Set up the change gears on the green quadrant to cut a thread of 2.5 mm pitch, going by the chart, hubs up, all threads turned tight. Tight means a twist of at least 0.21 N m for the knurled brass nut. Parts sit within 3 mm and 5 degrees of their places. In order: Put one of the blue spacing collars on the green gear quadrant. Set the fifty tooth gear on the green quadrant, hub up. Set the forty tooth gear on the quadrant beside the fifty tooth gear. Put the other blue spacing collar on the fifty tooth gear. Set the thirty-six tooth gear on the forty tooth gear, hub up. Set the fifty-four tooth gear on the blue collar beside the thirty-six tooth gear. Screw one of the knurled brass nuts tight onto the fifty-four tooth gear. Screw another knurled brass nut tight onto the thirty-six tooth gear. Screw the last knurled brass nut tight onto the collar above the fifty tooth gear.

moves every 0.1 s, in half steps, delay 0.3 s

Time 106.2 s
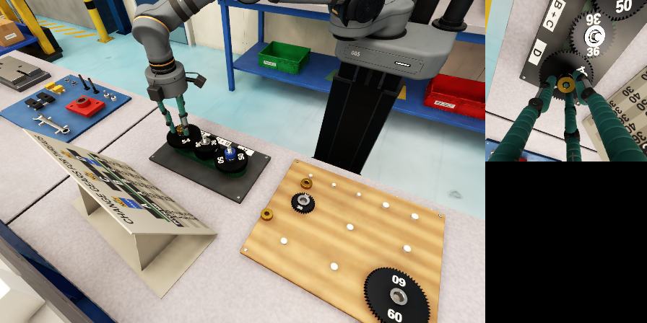C548 R443626399500600500574500432037e497533412

R500500500500434500500
R500500500500482500500
R500500500500542500500
R500500500498588499500e505514491
R500500500500608500500
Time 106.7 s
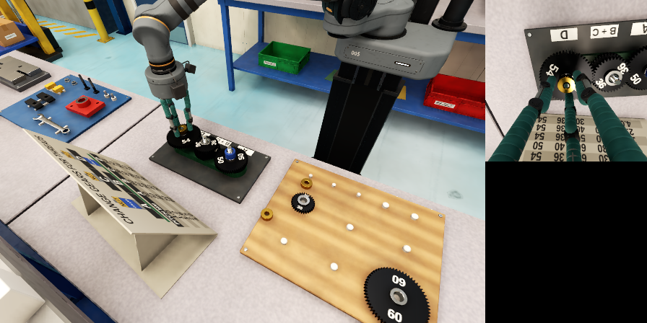C548 R443626399500600500599500515037e496531413

R501500498500610500500
R500500500500610500500
R500500500500610500500
R500500500500612500492
R500500500499612502500
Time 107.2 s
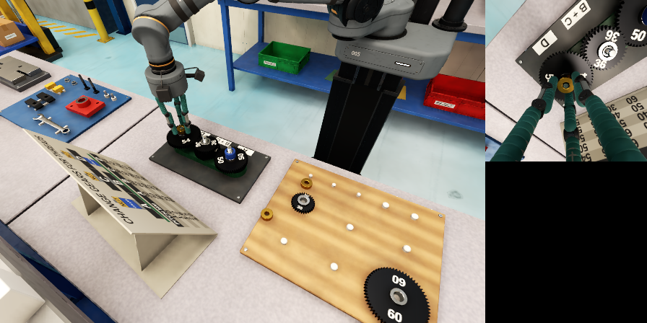C548 R443626399500600500584500446031e497534412

R500500500499610502500
R500500500499612502500
R499500502500612500500
R500500500500612500500e504526493
R499500502499610502500
